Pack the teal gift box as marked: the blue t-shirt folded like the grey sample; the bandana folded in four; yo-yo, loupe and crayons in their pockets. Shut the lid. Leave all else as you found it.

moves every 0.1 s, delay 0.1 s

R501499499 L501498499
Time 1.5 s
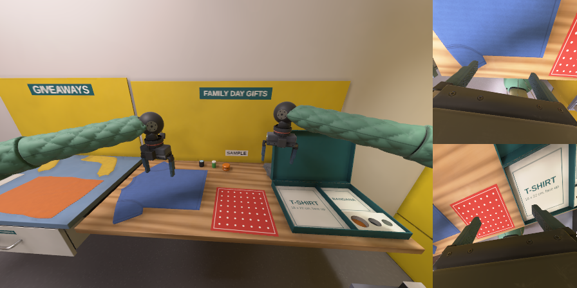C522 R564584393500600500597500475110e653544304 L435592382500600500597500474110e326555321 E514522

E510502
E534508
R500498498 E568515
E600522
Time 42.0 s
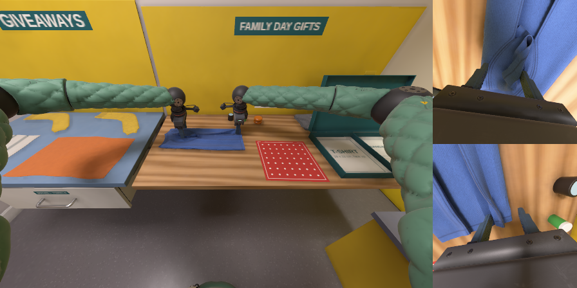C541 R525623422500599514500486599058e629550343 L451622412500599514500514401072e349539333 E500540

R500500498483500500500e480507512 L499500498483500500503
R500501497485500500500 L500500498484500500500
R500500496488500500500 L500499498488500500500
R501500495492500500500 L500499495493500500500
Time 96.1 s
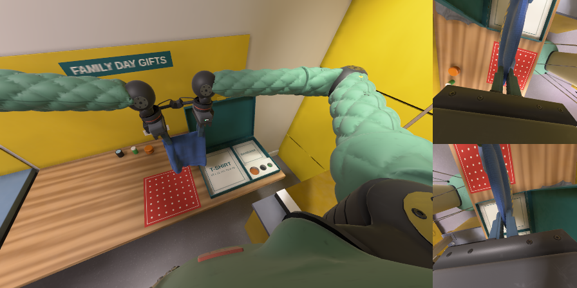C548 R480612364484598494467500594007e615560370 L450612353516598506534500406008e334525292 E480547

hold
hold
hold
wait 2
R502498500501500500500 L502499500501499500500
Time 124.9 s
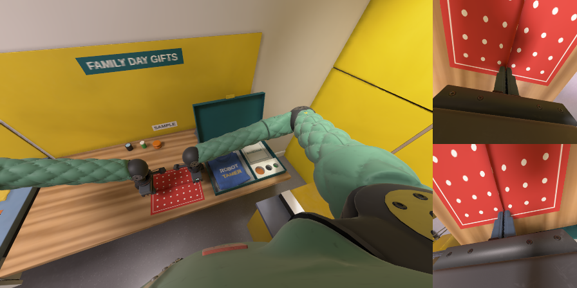C548 R470683342500600500471500596002e589601371 L416683326500600500528500404002e318566277 E482548

R501484500 L501485499
R501481500e499488505 L501481499
R500480500e498488505 L501480500500499500500e499488501
R500480502 L500479501
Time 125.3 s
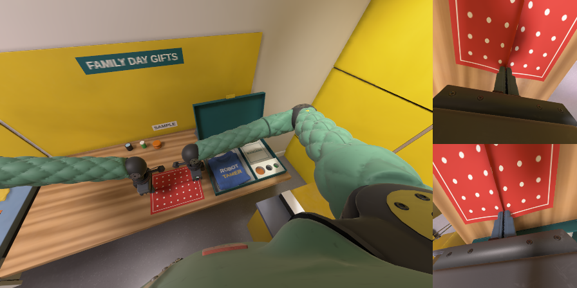C548 R470678342500600500471500596002e590598372 L416678326500600500528500404002e317563275 E482548

R500480502 L500479501
R500480503501499500500 L500480502
R499480504502499500500 L499480503502500501500
R498479505502500501500 L498479504503499501500
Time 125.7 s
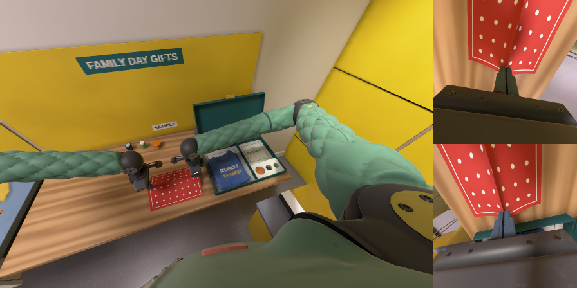C548 R470670344500600501471499596002e590594373 L415670327500600500529500404002e316558273 E482548

R497479506502500501500 L498479505503499501500
R497478508503499501500e498494502 L497478507503500501500e500488499
R497480508503499501500e497488504 L497480508503500501500
R497483508503500501500 L497482509503499501500
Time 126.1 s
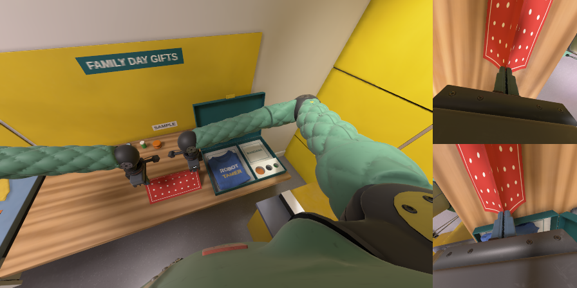C548 R468661347499600504470496595002e590590374 L414661329499600505530505405002e315553271 E482548

R496485509504500501500 L497486508503499501500
R495489510504499501500 L496488510504500502500
R495491512504499501500 L495491511504500502500
R495492514504500502500 L495493512504500502500
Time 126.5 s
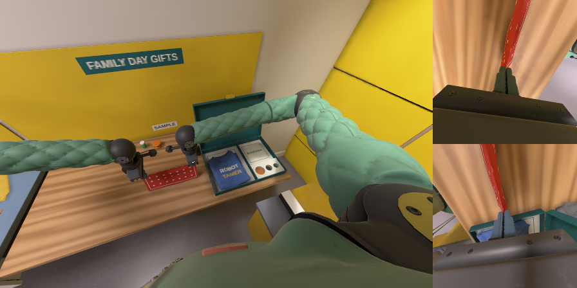C548 R466655351497600509469490595002e589585376 L412655334497600510530510405002e314550269 E482548

R494492515505500502500 L494493514505499502500
R494494514505500502500 L495493514505499502500
R495495513504500501500 L495494513504500501500
R497496510504500501500 L496496509504500501500
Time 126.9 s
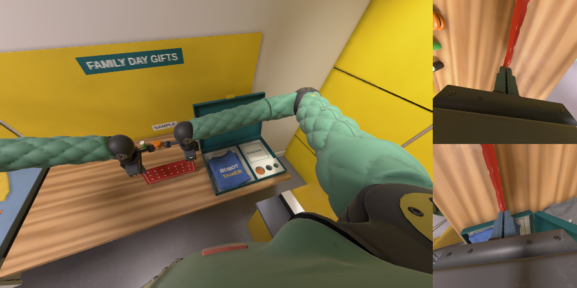C548 R463652357495599516470484594002e588584377 L409653339495599516531517406002e314549269 E482548

R498497507504499501500 L498497506
L500498502502500501500e502497505
L501498500e502497505
R501499499 Le502501504
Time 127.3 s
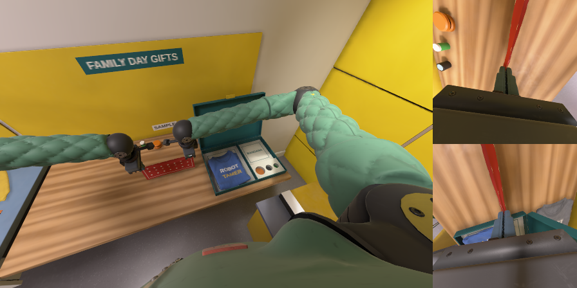C548 R462652360494598520469479593002e587583377 L408652343494598520531521407002e314548269 E482548

hold
hold
hold
hold
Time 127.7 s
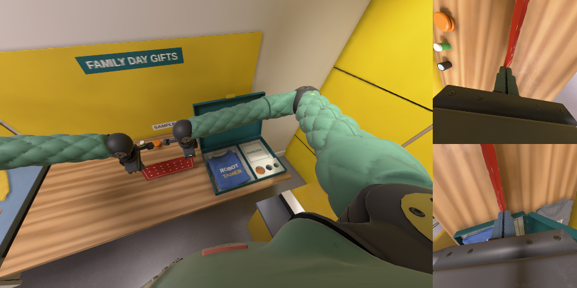C548 R462651360494598520469479593002e587583377 L408651343494598520530521407002e314548268 E482548

hold
hold
R501500499501500501500 L501500499501500500500
R502502498502500501500 L502502498502500501500
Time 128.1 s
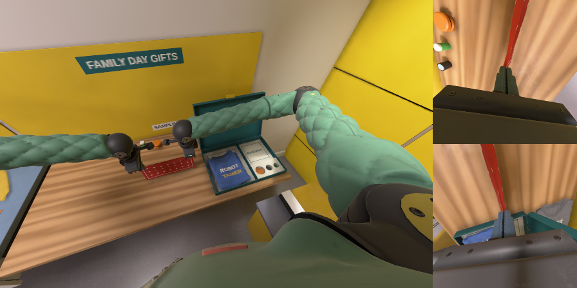C548 R462651360494598520469479593002e587583377 L408651343494598520530521407002e314548269 E482548

R502505497502500501500 L502505497503500501500
R502507496503500501500e499502500 L502506496503500501500
R502507495504500501500e499503500 L502507495503500501500
R503505494504500501500 L503506494504500501500
